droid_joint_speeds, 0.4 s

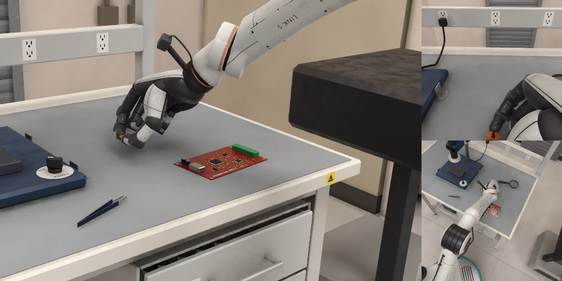R joints -48 43 81 51 19 -24, 516 678 22, -28 48 -83, 86 50 0, 3, tips 25 49 154, 26 84 156, 9 63 90, -14 59 80, -31 59 73. Torso joints 501. Camera -581 443 428, 94 5 -33, 7 -100 5

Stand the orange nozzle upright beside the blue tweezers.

[-0.05, -0.22, 0.33, 0.23, -0.20, 0.02, 1.00, 0.000, 0.000, 0.000, 0.000, 0.000, 0.000, 0.000, 0.000, 0.000, 0.000, 0.000, 0.000, 0.000, 0.000, 0.000, 0.000]
